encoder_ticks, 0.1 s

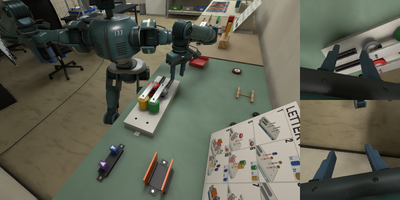R joints 117 68 -78 127 -57 112 -114, 289 -265 242, 0 1 -100, -1 100 1, 62. L joints 106 94 -80 132 -74 109 75, 275 369 158, 2 0 -100, 56 -83 1, 44. Torso joints 284. Base. Camera 844 310 542, -71 -10 -70, -10 99 -5
3385,2825,1165,3492,1403,3326,753,62,3251,3117,1133,3553,1208,3284,2901,44,284,0,0,2048

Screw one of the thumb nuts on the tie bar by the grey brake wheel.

3385,2825,1165,3492,1403,3326,753,62,3214,3148,1121,3475,1142,3274,2968,44,284,0,0,2048
